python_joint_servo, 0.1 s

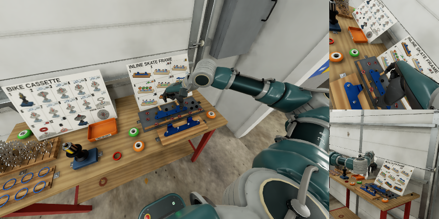R joints 83 79 -77 124 82 -60 16, 466 -220 182, 0 0 -100, 86 52 0, 54, tips 15 -3 124, 15 89 123, 6 44 74, -10 40 66, -21 39 60. Torso joints 699. Base. Head -23 48. Camera 125 -35 569, 62 -26 -74, -39 -92 0
arm.servo_j([1.449, 1.376, -1.338, 2.171, 1.437, -1.055, 0.286])
arm.gripper.move(0.054)
arm.move_thumb(0.015, -0.003, 0.124)
arm.move_index(0.015, 0.089, 0.123)
arm.move_middle(0.006, 0.044, 0.074)
arm.move_ring(-0.010, 0.040, 0.066)
arm.move_little(-0.021, 0.039, 0.060)
torso.move(0.699)
base.move(0.000, 0.000, 0.000)
head.move(-0.396, 0.835)

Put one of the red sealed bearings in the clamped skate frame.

arm.servo_j([1.503, 1.362, -1.389, 2.156, 1.469, -1.047, 0.248])
arm.gripper.move(0.040)
arm.move_thumb(0.015, 0.007, 0.119)
arm.move_index(0.016, 0.077, 0.107)
arm.move_middle(0.006, 0.044, 0.075)
torso.move(0.697)
head.move(-0.394, 0.835)
